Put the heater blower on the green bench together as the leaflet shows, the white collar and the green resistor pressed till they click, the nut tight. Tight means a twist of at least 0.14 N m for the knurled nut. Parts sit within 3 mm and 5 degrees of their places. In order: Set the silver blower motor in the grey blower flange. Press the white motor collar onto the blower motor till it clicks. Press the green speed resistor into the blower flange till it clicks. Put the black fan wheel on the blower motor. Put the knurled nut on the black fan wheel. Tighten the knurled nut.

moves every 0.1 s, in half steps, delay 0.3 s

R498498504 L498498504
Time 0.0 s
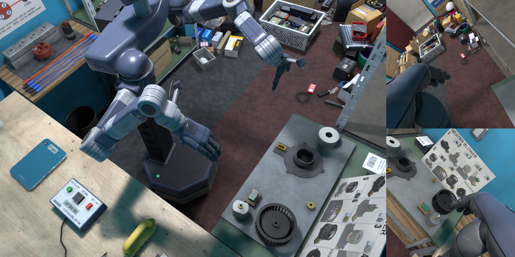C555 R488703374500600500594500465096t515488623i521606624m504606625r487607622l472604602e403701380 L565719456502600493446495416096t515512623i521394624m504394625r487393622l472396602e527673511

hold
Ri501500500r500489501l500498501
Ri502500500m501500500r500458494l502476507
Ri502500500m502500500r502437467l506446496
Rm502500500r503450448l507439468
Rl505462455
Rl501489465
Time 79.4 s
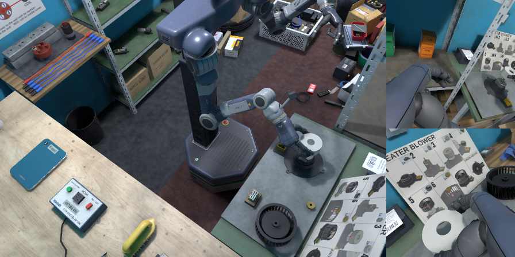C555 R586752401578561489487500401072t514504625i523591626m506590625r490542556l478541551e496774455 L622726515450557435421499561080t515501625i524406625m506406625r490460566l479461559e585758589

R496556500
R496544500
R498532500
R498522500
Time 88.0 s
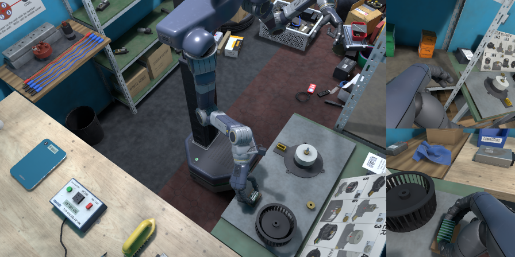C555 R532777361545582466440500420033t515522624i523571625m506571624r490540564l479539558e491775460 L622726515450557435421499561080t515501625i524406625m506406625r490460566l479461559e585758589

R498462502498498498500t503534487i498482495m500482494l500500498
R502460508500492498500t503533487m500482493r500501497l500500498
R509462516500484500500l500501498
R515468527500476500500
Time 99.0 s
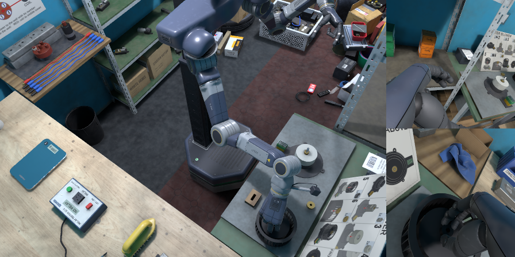C555 R549773333506600496453500412013t515533624i526561626m506562625r490540561l479540555e509749415 L622726515450557435421499561080t515501625i524406625m506406625r490460566l479461559e585759589

R526432549500494500500t503518494l500501498
R535430565500494500500t503517494i497489496m500493497l500501498
R541436576500494500500r499501499
R545446580500494500500r499501499l500501499
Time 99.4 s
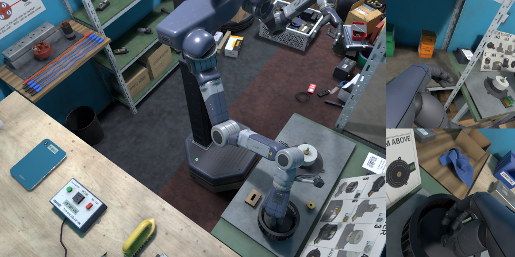C555 R552764338506600496455500411014t514532624i524561626m506562625r490541558l479540553e509747414 L622726515450558435421499561080t515501625i524406625m506406625r490460566l479461559e585759589

R547454584500494500500t503519494i498488496
R547460588502494500500t503521493i497487496m500492497r500501499
R547466586502494500500i497486495m500491496e551498530
R547470580500494500500r500501499e581512571
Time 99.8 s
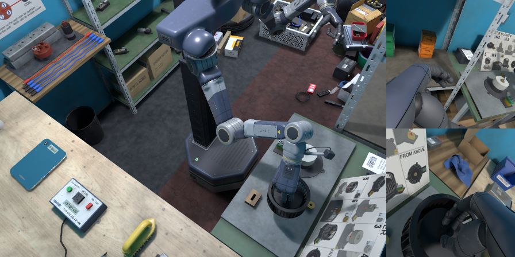C555 R561751354507600496459499409014t515532624i524561626m506562625r490542557l478542551e515746416 L622726515450558435421499561080t515501625i524406625m506406625r490460566l479461559e585759589

R549478584500494500500t502519493i497487495m500492496e598516602
R549486590502494502500e590510610
R550488592500494502500e572502603
R550494592500494502500t503521493e554498594
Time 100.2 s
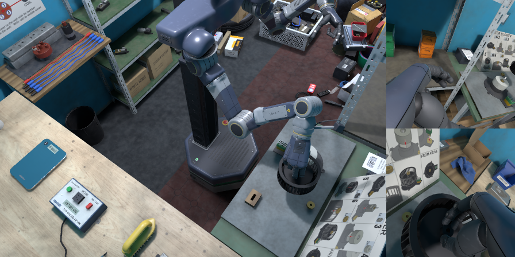C555 R572744372508600497463500407014t515532624i524561626m506562625r490543556l478542551e527747424 L622726515450558435421499561080t515501625i524406625m506406625r490460566l479461559e585758589

R543504582500494500500t503522492i497486495m500491497e537500584
R535518567500496500500e521504573
R522532545m500491496e506510558
R511542522500498500500e496514546
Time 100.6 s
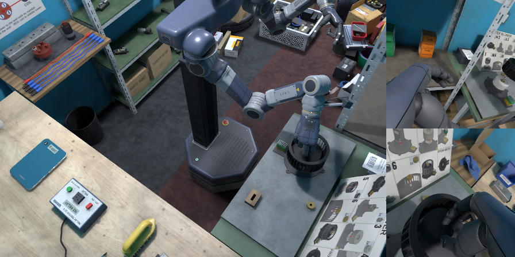C555 R584743392507600497468500405014t515532624i524561626m506562625r490543556l478542551e543748446 L622726515450557435421499561080t515501625i524406625m506406625r490460566l479461559e585759589

R502536506e493514532
R498526500e495508520
R496512500
R496504500t503521492
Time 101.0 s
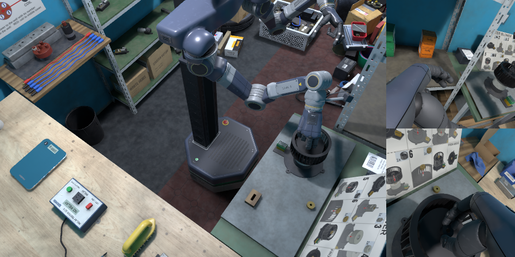C555 R589750401507600497470499405014t515532624i524561626m506562625r490543556l478542551e545751460 L622726515450557435421499561080t515501625i524406625m506406625r490460566l479461559e585758589

hold
hold
hold
hold
Rt503523492
